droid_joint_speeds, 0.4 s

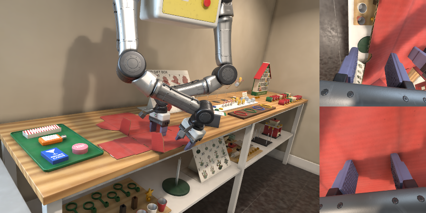R joints -18 8 -69 85 -15 -72 -33, 15 30 875, 0 0 -100, 96 29 0, 60. L joints -23 7 -103 68 -45 -87 44, -171 2 898, 41 12 -90, 86 26 43, 50. Torso joints 759. Base. Camera -892 542 1281, 84 -47 -26, -46 -88 11

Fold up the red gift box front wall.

[0.00, 0.00, 0.00, 0.01, 0.00, -0.01, 0.00, 0.36, 0.10, 0.11, 0.00, 0.25, 0.08, -0.05, -0.11, 0.47, -0.002, 0.000, 0.000, 0.000]
